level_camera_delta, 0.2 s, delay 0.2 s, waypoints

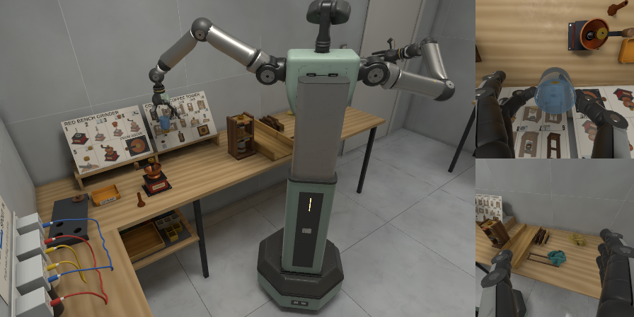R 768 429 1765, -71 34 62, 64 -6 77, 126, tips 0 -75 145, 23 74 147, 0 74 147, -23 74 147. L -423 637 1486, 1 100 -1, -90 0 -44, 52, tips 0 36 145, 23 -78 145, 0 -33 146, -23 -78 145. Base. Camera 997, -2 52 85, 100 3 0

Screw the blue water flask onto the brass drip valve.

R502501500500500500500i500500500m500500500r500500500 L502498500500500500486t500489498i500500500m500515497r500500500 B564424475
